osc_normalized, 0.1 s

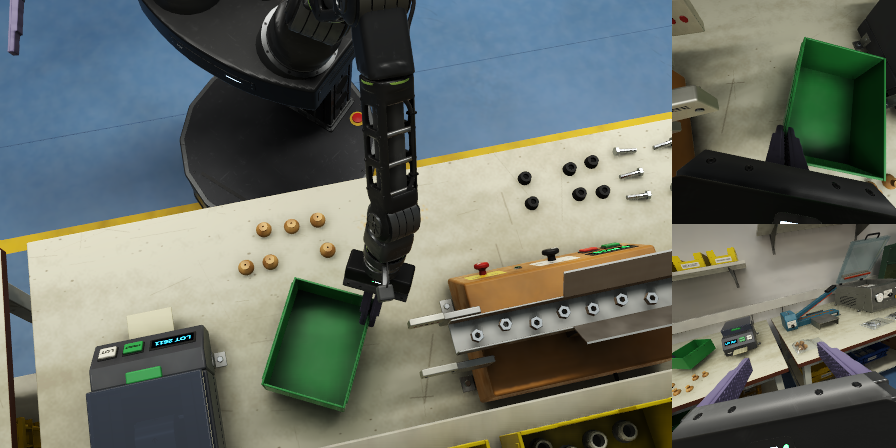R 451 -261 280, 81 51 -28, 54 -84 4, 110. L 444 552 86, 40 13 -91, 30 -96 -1, 4. Camera 704 634 1337, -28 -17 -94, -54 84 1

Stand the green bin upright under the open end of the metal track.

[-0.002, 0.002, 0.001, 0.000, 0.000, 0.000, -1.00, -0.072, 0.080, 0.003, -0.003, 0.002, 0.106, 1.00]
